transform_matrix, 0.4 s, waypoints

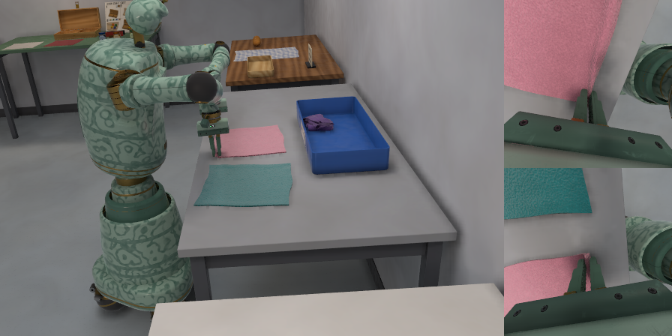R 371 -158 815, 4 -11 -99, -100 -2 -4, 9. L 359 79 815, 4 -11 -99, -100 -4 -3, 5. Base. Camera 517 -1773 1510, -1 90 -43, 100 -2 -7
right matrix: 0.016 -0.999 0.040 0.371 -0.994 -0.020 -0.106 -0.158 0.106 -0.038 -0.994 0.815; gripper: 0.009
left matrix: 0.037 -0.999 0.038 0.359 -0.993 -0.041 -0.107 0.079 0.108 -0.034 -0.994 0.815; gripper: 0.005
base: 0.000 0.000 0.000

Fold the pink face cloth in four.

right matrix: 0.013 -1.000 0.025 0.373 -0.994 -0.015 -0.108 -0.158 0.108 -0.024 -0.994 0.813; gripper: 0.006
left matrix: 0.043 -0.999 0.028 0.361 -0.994 -0.046 -0.102 0.079 0.103 -0.024 -0.994 0.817
base: 0.000 -0.001 0.000
